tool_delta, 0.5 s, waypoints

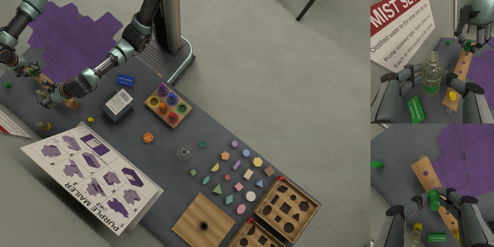R -709 1171 438, 0 100 0, 89 0 45, 13, tips 0 -15 144, 12 15 146, -12 15 146. L -594 1088 300, -83 56 -2, 20 32 93, 30, tips 0 23 145, 12 -24 146, -12 -24 146. Base. Camera 1303, 0 99 17, 100 0 0

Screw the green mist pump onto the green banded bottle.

R492503411497496510487t500526486i500480491m500476489 L509500499499503497485t500472488i500525490m500524492 B500500500
